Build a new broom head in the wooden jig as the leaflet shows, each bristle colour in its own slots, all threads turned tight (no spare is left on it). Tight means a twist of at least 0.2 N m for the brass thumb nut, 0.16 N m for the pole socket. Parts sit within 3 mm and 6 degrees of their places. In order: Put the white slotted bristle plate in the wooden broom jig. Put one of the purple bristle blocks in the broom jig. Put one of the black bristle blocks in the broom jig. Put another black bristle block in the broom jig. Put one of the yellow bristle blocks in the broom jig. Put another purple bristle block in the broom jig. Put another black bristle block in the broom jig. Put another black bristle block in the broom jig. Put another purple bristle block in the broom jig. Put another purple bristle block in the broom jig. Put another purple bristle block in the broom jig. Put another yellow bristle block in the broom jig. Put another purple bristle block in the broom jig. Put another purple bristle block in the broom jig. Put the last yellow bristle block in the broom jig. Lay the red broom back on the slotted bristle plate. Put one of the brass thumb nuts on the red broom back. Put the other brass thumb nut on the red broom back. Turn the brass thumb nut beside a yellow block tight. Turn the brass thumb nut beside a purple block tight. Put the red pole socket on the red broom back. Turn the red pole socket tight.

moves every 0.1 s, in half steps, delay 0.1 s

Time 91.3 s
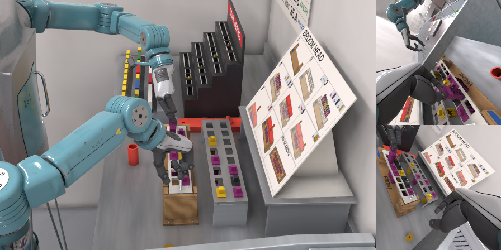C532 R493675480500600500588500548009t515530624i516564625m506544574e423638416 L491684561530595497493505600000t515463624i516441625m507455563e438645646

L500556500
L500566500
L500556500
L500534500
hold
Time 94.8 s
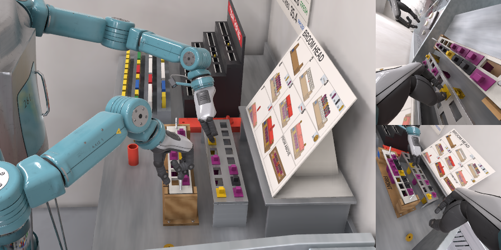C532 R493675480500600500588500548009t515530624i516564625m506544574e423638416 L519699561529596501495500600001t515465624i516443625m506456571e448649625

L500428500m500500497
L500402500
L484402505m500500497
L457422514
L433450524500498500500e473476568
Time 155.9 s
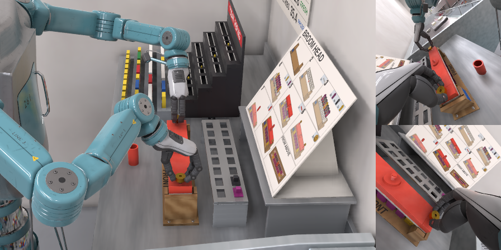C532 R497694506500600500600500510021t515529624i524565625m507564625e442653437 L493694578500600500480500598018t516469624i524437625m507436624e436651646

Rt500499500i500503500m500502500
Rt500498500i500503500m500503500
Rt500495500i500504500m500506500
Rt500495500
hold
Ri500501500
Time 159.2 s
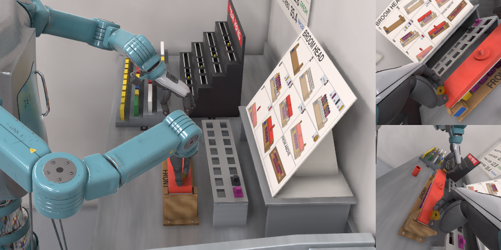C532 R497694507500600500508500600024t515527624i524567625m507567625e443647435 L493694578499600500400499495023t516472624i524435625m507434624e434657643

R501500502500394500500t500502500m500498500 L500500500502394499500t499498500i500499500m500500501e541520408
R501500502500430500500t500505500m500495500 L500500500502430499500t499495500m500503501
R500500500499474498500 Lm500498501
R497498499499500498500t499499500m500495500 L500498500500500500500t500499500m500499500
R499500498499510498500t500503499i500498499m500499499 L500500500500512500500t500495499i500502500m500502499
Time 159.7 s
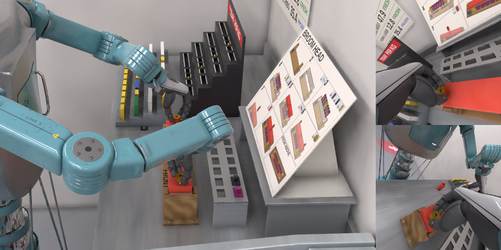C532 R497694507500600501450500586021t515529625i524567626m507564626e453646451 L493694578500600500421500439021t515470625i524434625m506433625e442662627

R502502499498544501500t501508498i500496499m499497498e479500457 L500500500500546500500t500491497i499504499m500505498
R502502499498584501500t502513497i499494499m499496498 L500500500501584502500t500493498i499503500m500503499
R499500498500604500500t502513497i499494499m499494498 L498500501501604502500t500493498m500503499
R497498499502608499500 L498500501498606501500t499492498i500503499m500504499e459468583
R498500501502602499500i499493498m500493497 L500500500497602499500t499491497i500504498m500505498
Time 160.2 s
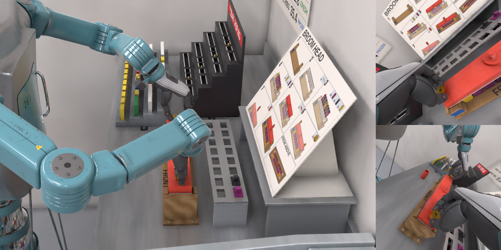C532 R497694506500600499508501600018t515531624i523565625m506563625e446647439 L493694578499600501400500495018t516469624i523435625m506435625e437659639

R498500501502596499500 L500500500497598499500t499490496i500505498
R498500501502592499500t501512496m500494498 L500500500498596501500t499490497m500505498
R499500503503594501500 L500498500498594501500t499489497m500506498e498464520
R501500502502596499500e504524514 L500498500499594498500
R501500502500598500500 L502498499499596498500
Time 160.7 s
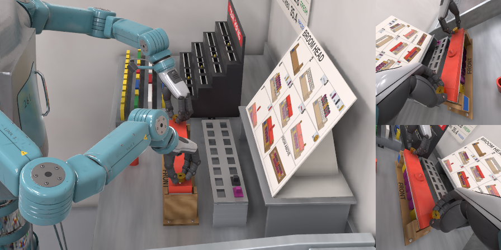C532 R497694507500600500586500551017t515531624i523564625m506562625e439647431 L493694578500600501439499579017t516468624i524437624m506435624e432650651

R503500501500598500500 L502500499498598501500
R503500501500602500500 L501500497498602501500
R501500502500604500500t502511497i500495499m500495498 L499498498500604500500t500490498i499503500m500505499
R500498500500576500500t501505499i500498500m500498499 L498498497500576500500t500496499i500501500m500502500
Rt501500500i500501500m500501500 L498498497500534500500t500501500i500499500m500499500
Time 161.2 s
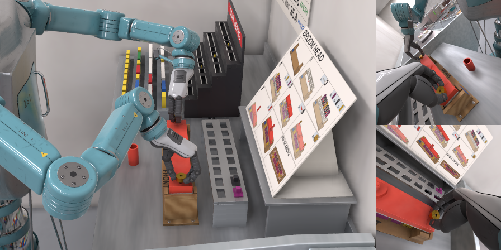C532 R497694507500600501595500470018t514530624i524564625m506563625e446655446 L494694579500600500518500598018t516469624i524437625m506436625e442649639

R500500500498474501500t500499500i500502500e495486480 L498500497501476502500m500498500
R500500500498424501500t500499500i500502500m500502500 L499502498503422501500i500498500
R500500500498400501500i500502500 L497502499501398502500e450500565
R499500498500398500500i499500500 L497500499500400500500
R499502498500400500500i500499500 L497500499499404498500
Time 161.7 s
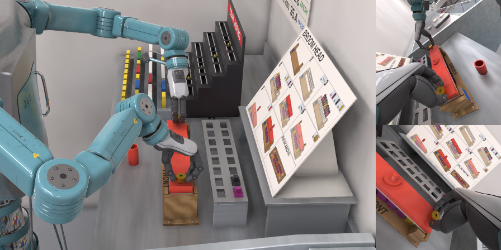C532 R497694507500600500596500529022t514528624i523566625m506565625e441650434 L493694578500600501460499591022t515471624i524435625m506434625e434649649

R499502498501402502500e486464469 L499500498499404498500m500501500e478512518
R500500500501406502500 L500500500498404501500i500502500
R502498499500408500500 L501500502498406501500
R502500499502410499500 L503498501500408500500m500502499
R502500499502406499500 L503500501500404500500
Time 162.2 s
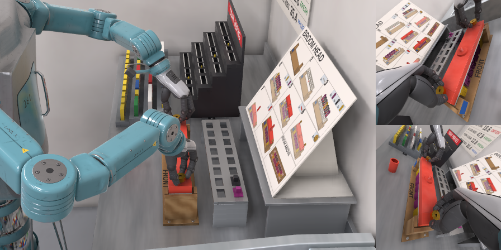C532 R497694507500600499548501587022t514528624i524566625m506565625e440644431 L493694578499600500407499538021t515470624i524436625m506433625e432652650

R500500500500398500500 L502500499500398500500i500501499m500502499
R501498502500390500500i499498500 L500500500502392499500i500501499
R501498502500388500500i499498499 L501500502502388499500m500502499e543524409
R498500501500412500500i499497499 L500500500502412499500
R498500501500454500500 L498500501502456499500
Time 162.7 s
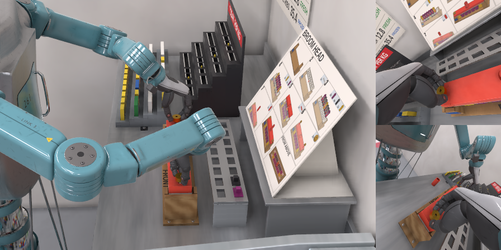C532 R497694507500600501458499591022t514528624i523565625m506565625e450646446 L494694578500600499415500447021t515471624i524436624m506435624e440659632

R499500498 Li499502500
Lt501499499
Rt501500500 L499500498501500502500m500499500
hold
L500500500500500500500t501498499i499503499
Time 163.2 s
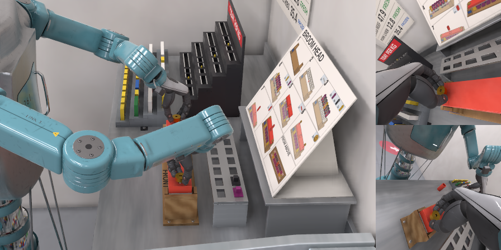C532 R497694507500600500448500585022t514528624i523565625m506565625e453645451 L493694578500600500422500438021t516471624i524436625m506434624e443660627

R500500500500502500500t501505500i501502500m500495500 Lt500501500i500498500m500503501
R502500499500504500500 L500500500500504500500t500502501i500498501
R502500499500506500500t500501500m500495500 L500500500500506500500
R500500500500506500500t501504499i500499500m500498499 L500500500500506500500t500499500m500499500
R500500500500528500500t501509497i500496499m500496497 L502500499500528500500t500494499i499502499m500501499
R501502497500568500500t502514496i499494499m500494497e466500436 L502500499500568500500t501490498i499504499m500503499
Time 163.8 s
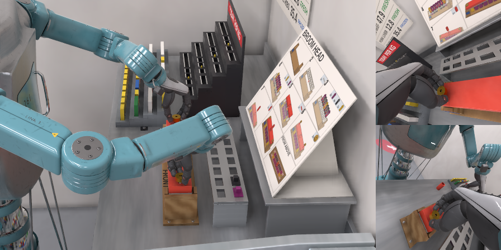C532 R497694507500600500451500587021t515529625i524567625m506563626e453645450 L493694578500600500420500440023t515473624i524434626m506436625e442660628

R499500498500598500500t501513496m500494497 L500500500500598500500m500503499
R497500499500606500500m500493498 L497500499498606501500t500495499
R498500501500602500500i499495499 L497500499498602501500t499494498i500504499m500504498e463468574
R499500503502596499500 L500500500498596501500t499493498
R499500503503590501500 L500500500498592501500t499492497i500505498m500505498
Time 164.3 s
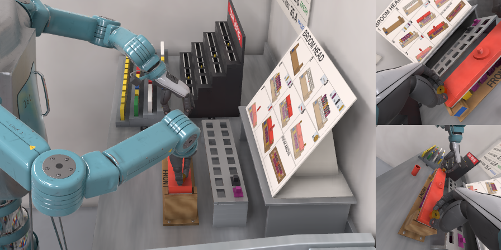C532 R497694506500600499536501593017t515531624i523565625m507563625e441644431 L493694578500600501403499524019t516469624i524435625m506436625e433653649

R498500501503590501500 L502498499497590499500i499504499e489470525
R501500502500592500500e498516504 L502500499497590499500t500490497i499505499m500506498
R501500502500594500500 L500498500499592498500
R501500502500596500500 L500498500500594500500
R503500501500598500500 L500500500500598500500
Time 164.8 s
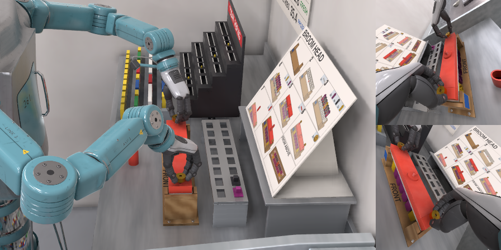C532 R497694507500600500593500537018t514531624i523564625m507563625e441648433 L493694578500600500452500588018t516470623i523436625m506437624e434648650

R503500501500604500500 L501500497500604500500
R500500500500598500500t501508498i500497499m500496498 L499498498500596500500t500493498i500503499m500503499
R502500499500562500500t500502500i500499500m500499500 L498498497498562501500t500498500i500501500m500501500
R502500499498512501500t500499500i500501500m500501500 L498498497500512500500t500501500i500499500m500499500
R500500500498452501500t501499500i500502500m500502500e486480464 L499500498502452499500i500498500m500498500e474498539
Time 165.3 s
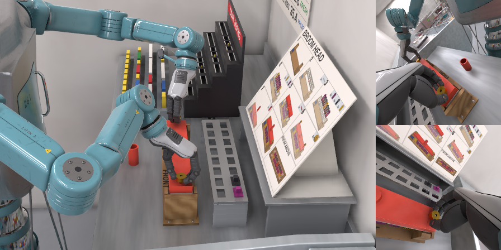C532 R497694507501600501594500467019t513529625i523564625m507563625e447653446 L494694578499600499522501598019t516471624i524436625m506437625e442648639

R500500500498410501500i500503500m500502500 L500500500502410499500
R499500498498398501500i500502500 L497500499500398500500m500499500
R499500498500402500500i500499500m500501500 L496500498500402500500
R499502498500406500500e478468460 L499500498500408500500
R501502497500408500500 L500500500498410501500e484512512
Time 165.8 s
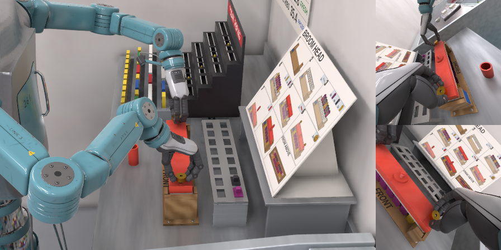C532 R497694507500600500590500543022t514528624i523566625m507566626e440646431 L493694578500600501447499585022t515472624i524435625m506435625e433647651

R502500499501410502500 L500500500497408499500
R502498499501412502500 L500500500499408498500t501498499
R500500500500410500500 L502500499500408500500
R500500500502404499500 L503500501500404500500t500499500
R500500500502400499500i500498500 L501500502500400500500
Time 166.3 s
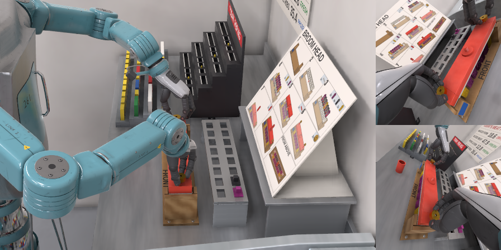C532 R497694506500600499538501592022t515528624i524566625m507566625e441643432 L493694578499600500404499527021t516471623i524435625m506434625e433652648

R501500502500394500500 L500500500502394499500e543524420
R501500502500390500500i500500501m500499500 L502500499503390501500t500502501i500499501m500499501
R500498500500416500500t501505500i500501500m500495500 L502500499503418501500i500503501
Rt500501500 Li500504500
R498500501499496498500m500494500 Lt500501500i500506500
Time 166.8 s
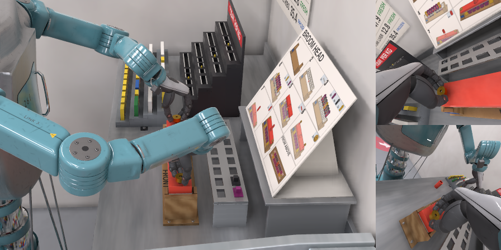C532 R497694507500600501450499586020t515529625i524566626m507564626e453644451 L494694578500600500420500440024t515473624i524435626m506434625e443659628

R497502499499506498500t500504499i500497500m500498499 L498500501500504500500t500498500i500502500m500501500
R501502497498532501500t501511497i500494499m499497498e485496467 L499500498500532500500t500493499i499504499m500503499
R501502497498574501500t502516496i499492499m499496497 L499502498500574500500t501488497i499506498m500505498
R499500498500600500500t502514496i499494498m499494497 L498500501500600500500t501489497m500505498e463472585
R498500501502606499500i499493498m500493497 L499500503500606500500t500489497i499506498m500505498
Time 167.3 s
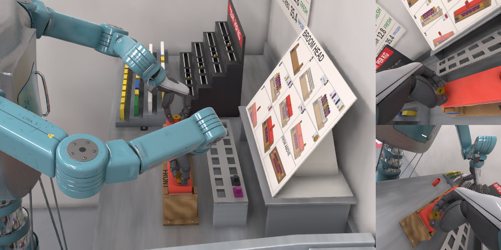C532 R497695507500600499473501596018t514531624i524564625m506563625e450644444 L494694578500600500408500461019t516471624i524438626m506436625e441657635

R498500501502604499500 L499500503500602500500
R498500501502596499500 L499498503498596501500
R498500501502590499500 L501498502498592501500
R498500501500590500500 L500500500498592501500e492464526
R499500503501592502500 L501500502498592501500
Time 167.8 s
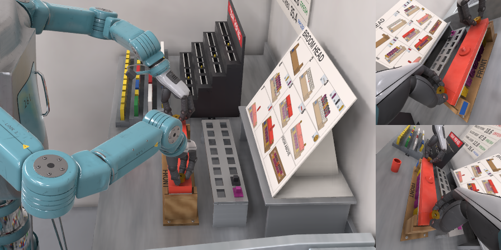C532 R497695506500600499565501576017t514531624i524564625m507562625e440642430 L493694578499600501417499556017t517470624i524438625m506436625e432648652

R501500502502592499500 L501498502497590499500
R501500502502592499500 L503498501497592499500
R503500501502596499500 L502500499500594500500
R503500501500602500500 L502500499500602500500
R501500502500596500500t502508498i499496499m500496499 L499498498499596498500t499493498i499504499m500503499
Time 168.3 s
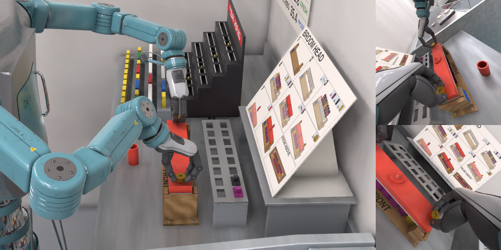C532 R497695507500600501600500501017t514531624i524564625m507562625e445649440 L493694578500600501486499599017t516470624i524439625m506436625e439647644

R501500502497560499500t500502500i500499500m500499500 L499498498497560499500t500498500i500501500m500501500
R500498500498512501500t501500500i500501500m500501500 L499498498500510500500t500501500i500499500m500499500
R500500500498452501500t501499500i500502500m500502500 L501500497503452501500t500501500i500498500m500498500e478496534
R500500500498410501500t501499500i500503500m500502500 L499502498503410501500t500501500i500497500m500497500
R499500498500398500500m500502500 L497500499500400500500
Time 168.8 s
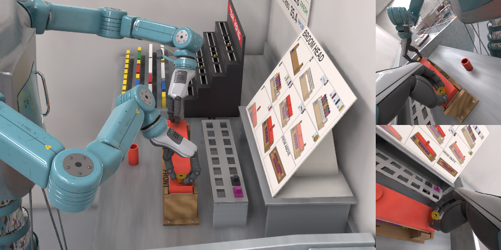C532 R497695507500600500598500480020t514528625i524564625m507563625e447650443 L494694578500600500507500600021t516472624i524438625m506435625e441647642

R499500498500402500500e466470443 L497500499499404498500m500499500
R500500500501406502500e478462460 L500500500500406500500m500501500
R500502500501408502500 L500500500498408501500i500498500m500501500e486508511
R502500499501410502500i500499500 L500500500498410501500t499500500m500500501
R502500499500412500500 L502500499499410498500
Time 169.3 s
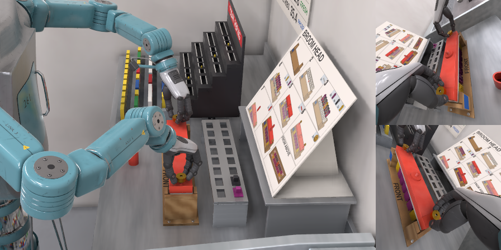C532 R497695507499600499572501570023t514528625i524567625m507565625e440641430 L493694578499600500423499563024t516473624i524435625m506433625e432647652

R500500500502412499500 L503498501501410497500m500501500
R500500500502408499500 L503498501500408500500
R500500500500402500500 L503500501500402500500m500500499
R498500501500394500500 L500502500500396500500e543524423
R498500501500390500500 L500500500502390499500
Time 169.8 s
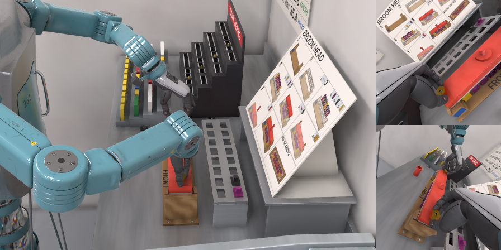C532 R497695507500600500496500600023t514528625i524567626m507565625e448643441 L493694578500600499401500483024t515473624i524434626m506434625e439654639

R500498500500412500500 L500498500503412501500
R500498500500454500500 L499500498503454501500
Rm500501500
Rt500499500
hold
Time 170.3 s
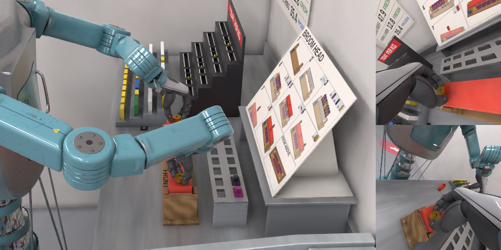C532 R497694507500600501448499585023t514528625i524566625m507566625e454643451 L493694578500600500422500438024t515473624i524434626m506433625e444657628

Ri500501500
Rt501500500
R502502499t501500500
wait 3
R498500501500502500500t500506500i500495500m500495500 L498500501500502500500t500495500i500505500m500504501
R498498501500504500500 L498502501498504501500
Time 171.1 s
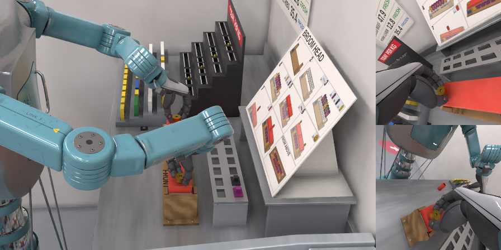C532 R497695507500600500448500585025t515527625i524567625m507567625e454643451 L493694578500600500422500438024t515473624i524434626m506433625e444657628

R498498501500506500500i500495500m500495500 L500502500498506501500t500495500i500506500m500502500
R500500500500514500500t500503499i499499499m500499499e495494484 L500500500500512500500t500498499i500502499m500502499
R500500500500548500500t501509497i499497499m500497498 L500502500500548500500t500493498i499504499m500504498
R499500498500586500500t502514495i499495498m499495497 L500502500500586500500t501488496i499506498m500506498e469476577
R499500498500602500500t502514496i499494498m499494497 L498500501500602500500t501487496m500506498
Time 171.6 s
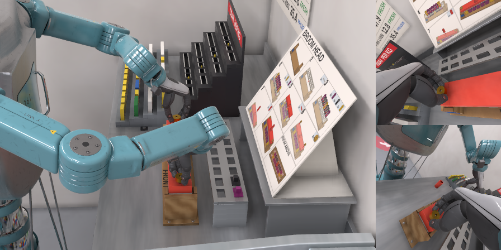C532 R497695507500600499472501596019t515530624i524565625m507564625e449643442 L494694578500600500408500460018t516470624i524437626m506436625e440654637

R500500500502602499500i499493498m499493497 L498500501500602500500t500487496i499506498m500506498
R500498500502596499500 L501500502498596501500
R498498501503588501500m500494498 L501500502497590499500
R498500501501586502500 L500500500497588499500e483466534
R499500503500586500500 L500500500500588500500
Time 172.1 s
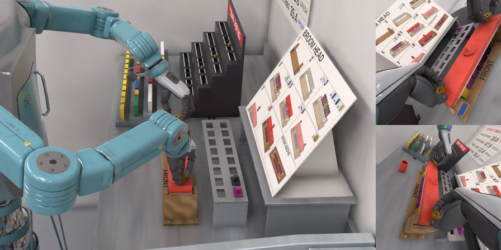C532 R497695507500600499555500584017t514531624i524564625m506563625e440640430 L493694578500600500411500545017t516469624i524438625m507436625e432647652

R501500502500588500500 L501500502500586500500
R501500502502590499500 L501500502498588501500
R503498501502594499500 L502500499498590501500
R503500501500596500500 L502500499500596500500
R503500501500604500500 L499500498500604500500
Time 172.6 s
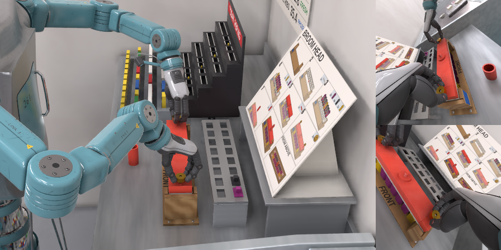C532 R497695507500600500599500517017t514531624i524564625m506563625e444646436 L493694579500600500470499595017t516469624i524438625m507436625e437645648

R501498502500594500500t502508498i499496499m500497499 L498500497498594501500t500492498i499503499m500504499
R500498500498556501500t500501500i500499500m500499500 L498498497498556501500t500499500i500501500m500501500
R502500499498504501500t500499500i500501500m500501500e507494508 L498498497500506500500t500501500i500499500m500499500e503494498
R502500499498446501500i500502500m500502500e483480459 L499500498502446499500i500498500m500498500e474494541
R499500498498410501500t501499500i500503500m500503500 L498502501503408501500t500501500i500497500m500497500
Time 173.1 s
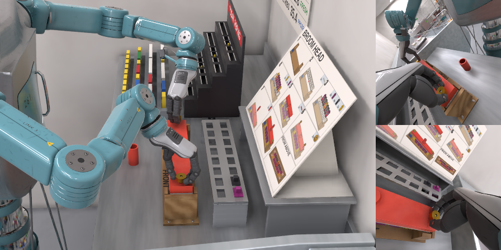C532 R497695507500600501595500470020t514529625i524564625m506564625e449649445 L494694578500600499519501598020t516472625i524438625m507436625e442645640

R499500498500402500500 L497500499500402500500
R499502498500406500500m500501500 L499500498499408498500m500498500
R500502500500410500500i500499500e478470464 L500500500500410500500m500499500
R499502498500412500500t500499500i500499500 L498500501498412501500
R501500497500414500500 L500500500498412501500t499500500i500499500m500501500
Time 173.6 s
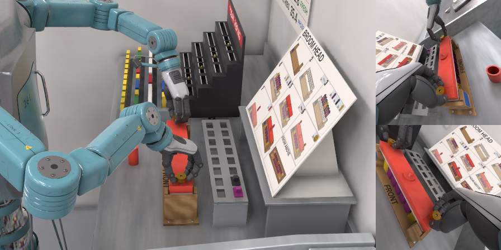C532 R497695507500600500587500550023t514528625i524567625m506566625e441642431 L493694578500600501441499580024t516473625i524435625m507433625e433643652

R502500499501416502500 L502500499500414500500m500501500
R503498501500416500500 L503498501499414498500i500499500
R503498501500410500500 L502500499499410498500
R500500500500404500500 L502500499500404500500
R498500501500396500500e545508564 L502500499500398500500
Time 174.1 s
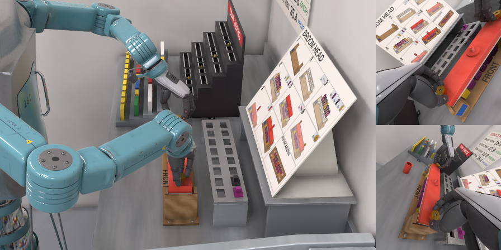C532 R497695507500600499518501598024t514527625i524566625m506566625e445641436 L493694578500600500400500505024t515473625i524434625m507433626e438650644

R498500501500390500500i500501500 L500500500500392500500
R500498500500406500500t501506500i499500500m500496500 L500500500503406501500t500495500i500505500m500505500
R500500500500450500500m500499500 L500500500503448501500t500494500m500506500
Rt501506500 L499500498503486501500i500505500m500506500
R498500501500502500500t501504498i500498499m500498499 L497500499500504500500t500497499i499501500m500502499
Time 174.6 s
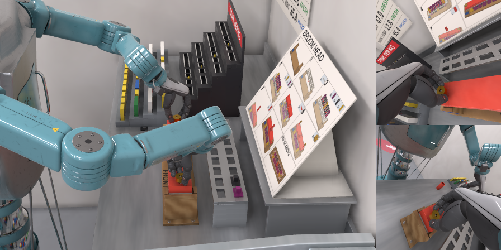C532 R497695507500600500450500587021t515530625i524567625m506565625e454642450 L494694578500600500421500439020t515471625i524436626m507435626e444655630

R498500501500522500500t501508497i500495499m500495498 L500502500500524500500t501492498i499503499m499504498
R500502500500562500500t501513495i500493498m500493497e471496443 L500502500500562500500t501487496i499505498m499506497e479482555
R500500500500594500500t501510497i500496499m500496498 L500500500500592500500t501485496i499506498m499507497
R500500500500604500500m500496499 L498500501498602501500i499507498m500507497
R500500500500600500500t502510497i499496499 L498500501498600501500m500508497
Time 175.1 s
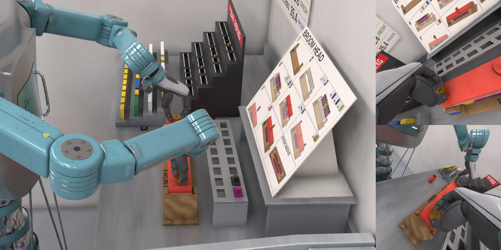C532 R497695507500600500486500599018t515531624i524565625m506564625e448641440 L493694578500600500403500474017t516469625i524437625m506436626e440652639

R500500500500592500500t502511497m500495498 L500500500500594500500e466472556
R498500501502586499500t502512497i499495499 L500500500500588500500
R498500501502584499500m499494498 L500500500498584501500e486468527
R500500500501586502500 L500500500498584501500
R501500502501588502500 L500500500498586501500
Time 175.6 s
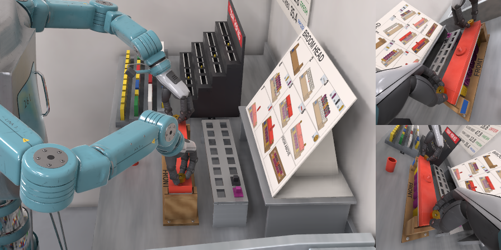C532 R497695507500600499564500577018t515531624i524564625m507564625e440638429 L493694578499600501416499555017t516469625i524438625m506437626e433645652

R503500501502590499500 L500500500500588500500
R503500501501590497500 L502500499499590498500
R503500501500594500500 L502500499499594498500
R503500501498602501500 L500500500500602500500t499486495i499506498m500507497
R502500499498590501500t501507498i499497499m500497499 L499500498498590501500t499492498i500503499m500504499
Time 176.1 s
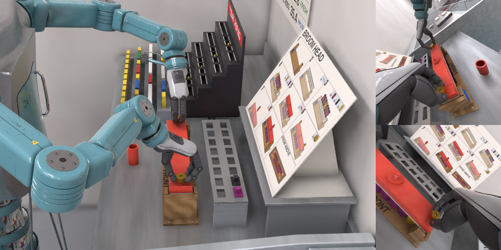C532 R497695507500600501600500497018t515531624i524564625m506563625e447645440 L494694579500600500491500600017t516469625i524438625m506437625e440644644

R502500499498552501500t500501500i500499500m500499500 L498500497498552501500t500499500i500501500m500501500
R502500499498500501500t500499500i500501500m500501500 L498500497500498500500t500501500i500499500m500499500e501494502
R501500497498442501500t501499500i500502500m500502500 L499500498503440501500t500501500i500498500m500498500e471490545
R499500498500408500500i500503500m500502500 L498500501503408501500t500501500i500497500m500497500
R499500498500404500500i500502500e462472437 L497500499500404500500t500501500i500496500m500497500
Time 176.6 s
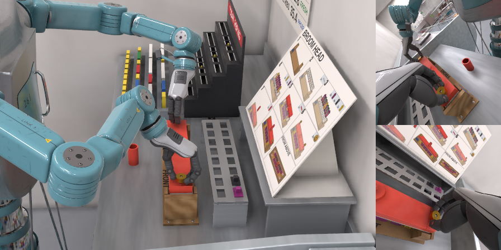C532 R497695507500600500599500484021t514528625i524565625m506564625e448645441 L494694578500600500503500600021t515472625i524437625m506436626e440643643

R499502498500410500500 L497500499500410500500t501502500m500497500
R500502500500412500500i500499500e479470466 L500500500500414500500m500499500e478498525
R501502497500414500500i500498500 L500500500500416500500t500501500
R502498499501418502500 L500500500498416501500
R502498499501420502500 L501500502499416498500t499499499
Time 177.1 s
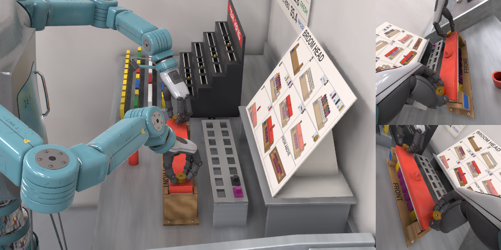C532 R497695507500600500573500568022t515529624i524567625m506566625e441637429 L493694578499600501424499565026t516474625i524433625m506433626e433643653

R502500499500418500500 L503500501499418498500
R500500500500416500500 L502500499499416498500
R498500501500410500500 L502500499500410500500
R498500501502402499500 L502500499500402500500e543520435
R498500501502394499500 L502500499500394500500
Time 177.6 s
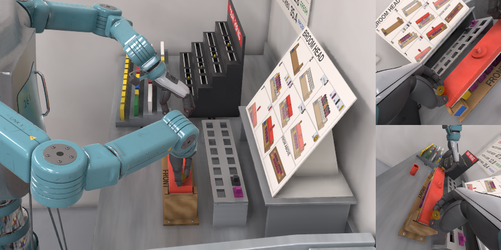C532 R497695507500600499505501600022t515529624i524566625m506566625e447640438 L493694578500600499400500492025t515473624i524433625m506433626e440649642

R500500500500396500500i500498500e551498589 L500500500503398501500
R500500500500432500500i500499500 L497500499503434501500
R501498502t499500500
R498500501i500501500 L498500501500496500500
hold
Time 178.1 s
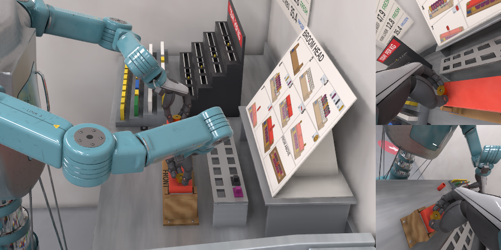C532 R497695507500600501448499586022t515528624i524565625m506566625e454640450 L493694578500600500421500438025t515473624i524433625m506433626e445652630

Rt500501500i500498500m501498500 Lt500498500i500503500m500504499
Ri500496500m501495500 L502502499501502502500t500496500i500505500m500506499
R502500499500504500500 L502500499501504502500i500505500
R502500499500506500500i500495500m499500500 L500500500500506500500t500496500i499500500m500499500
R499500498500514500500t501505499i500499500m500499499 L500500500500512500500t500497499i499501499m500501499
